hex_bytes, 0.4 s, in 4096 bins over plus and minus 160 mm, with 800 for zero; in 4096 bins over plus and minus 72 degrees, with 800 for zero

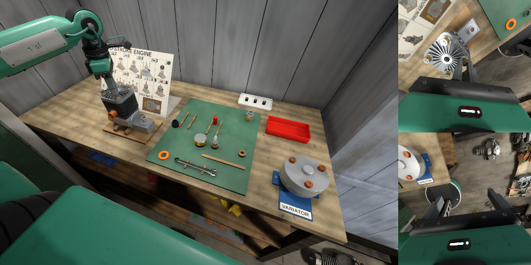R 520 293 82, 0 100 0, 93 0 -37, 110. L -312 320 517, 0 100 0, 30 0 -95, 12. Base. Head 22 46. Camera 547, 0 73 69, 100 0 0

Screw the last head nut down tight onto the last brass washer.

8008008008008008000008027F780080780ED22FFF800800800800800
